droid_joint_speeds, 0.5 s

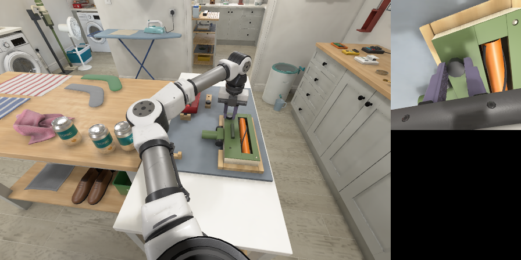R joints -33 97 83 79 84 98 -41, 825 -72 78, 0 0 -100, -11 -99 0, 25. Torso joints 617. Base. Camera 252 10 514, 73 9 -68, 12 -99 0

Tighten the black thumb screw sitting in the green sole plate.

[0.00, -0.03, -0.04, 0.00, 0.03, 0.02, 2.25, 1.00, 0.000, 0.000, 0.000, 0.000]
